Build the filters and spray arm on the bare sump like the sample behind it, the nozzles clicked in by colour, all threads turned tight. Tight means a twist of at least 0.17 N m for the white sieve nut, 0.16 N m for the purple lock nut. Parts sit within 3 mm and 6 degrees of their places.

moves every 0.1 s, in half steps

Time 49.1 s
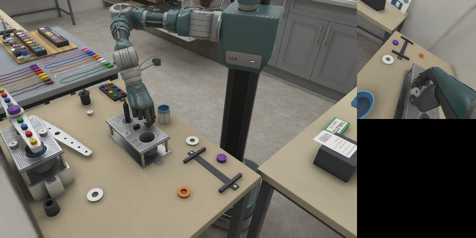C537 R470640435501600501539500408017t516531624i524561625m506565625r490541557l479540553e441580535

R500500500500580503500
R498500501500580503500r500501499l500501499
R498500501502580503500
R498500501502584503500
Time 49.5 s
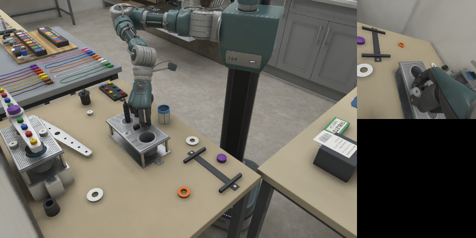C537 R471640435501600501483501401017t515531624i524561625m506565625r490542556l478541551e441581536

R497500502501590504500
R498500504501598504500e487474413
R495500504502608503500
R492500506504614505500e496464363
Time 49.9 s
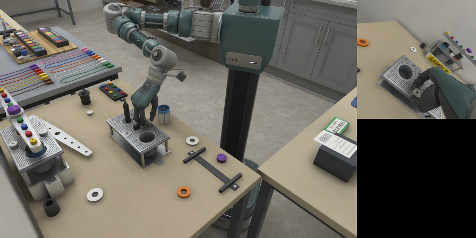C537 R471639434501600498424500435015t515532623i523558624m508566626r490542556l478541551e438576519

R492506509505616503500t501509498i500499500r499501499l500501499e504476361
R495508509507614502500e515486368
R497504510506614501500e520492390
R500504510506612501500t495510497e525476406
